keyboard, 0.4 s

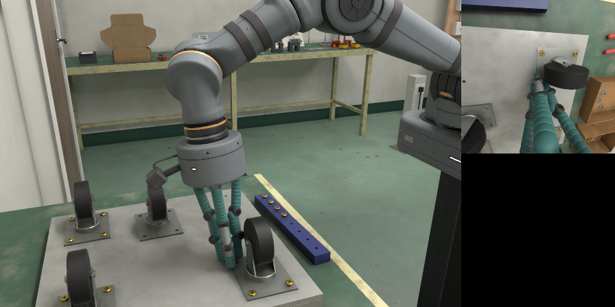R -10 388 556, 14 99 -7, 88 -16 -45, 16. Base. Camera 1215, -1 36 93, 100 2 0

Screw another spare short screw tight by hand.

> a2 s7 q39 z14
